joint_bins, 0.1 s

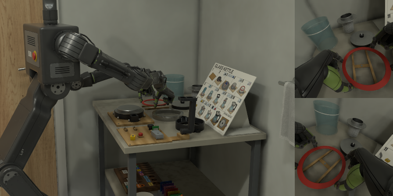R joints 60 5 -70 51 45 -41 50, 641 55 31, -3 38 -92, 100 10 1, 48, tips 14 4 124, 14 90 125, 6 43 74, -10 40 66, -21 39 59. L joints 34 14 -13 72 29 -62 18, 629 186 31, 3 -36 -93, -100 -8 0, 48, tips 14 -4 124, 15 -90 125, 6 -44 74, -10 -40 66, -22 -39 59. Torso joints 458. Base. Camera -569 -1844 623, 49 84 -24, 86 -51 0

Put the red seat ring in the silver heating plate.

127 140 127 155 122 116 144 124 128 128 128 128 128 128 128 128 128 128 128 128 128 128 128 122 130 128 146 127 119 133 125 128 128 128 129 129 129 128 128 128 128 128 128 128 128 128 127 128 128 128
